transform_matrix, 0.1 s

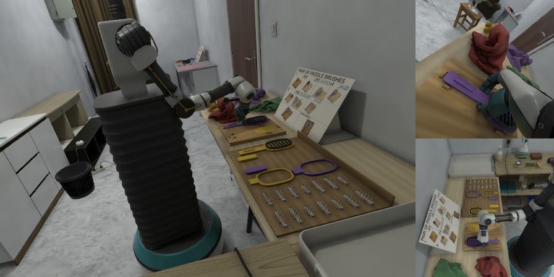R 484 -73 37, 6 -1 -100, 20 98 1, 24, tips 16 24 124, 24 63 125, 6 64 125, -10 43 56, -22 42 51. Base. Camera -71 -1140 525, 28 86 -42, 92 -36 -14
matrix: -0.978 0.200 0.062 0.484 0.200 0.980 -0.006 -0.073 -0.062 0.006 -0.998 0.037; gripper: 0.024; thumb: 0.016 0.024 0.124; index: 0.024 0.063 0.125; middle: 0.006 0.064 0.125; ring: -0.010 0.043 0.056; little: -0.022 0.042 0.051
base: 0.000 0.000 0.000

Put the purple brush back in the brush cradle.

matrix: -0.978 0.200 0.052 0.484 0.200 0.980 -0.007 -0.073 -0.053 0.004 -0.999 0.037; gripper: 0.010; thumb: 0.017 0.030 0.123; index: 0.023 0.060 0.124; middle: 0.006 0.061 0.124; ring: -0.011 0.043 0.055; little: -0.021 0.041 0.052
